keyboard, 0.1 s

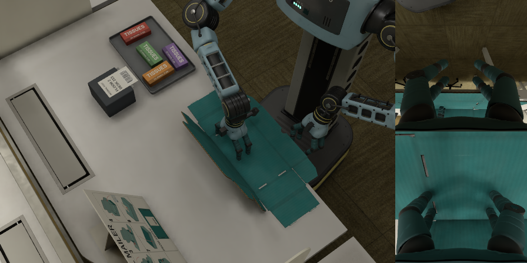R 90 1551 826, 0 100 0, 57 0 -82, 101, tips 18 -59 131, 19 58 131, -19 58 131, -19 -59 131. L 323 1587 831, -32 92 -21, 56 0 -83, 45, tips 18 30 131, 19 -30 131, -19 -31 131, -19 31 131. Base. Camera 2316, -1 87 49, 100 2 0

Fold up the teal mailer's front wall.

R> x1 L> a1 r8 s1 l1
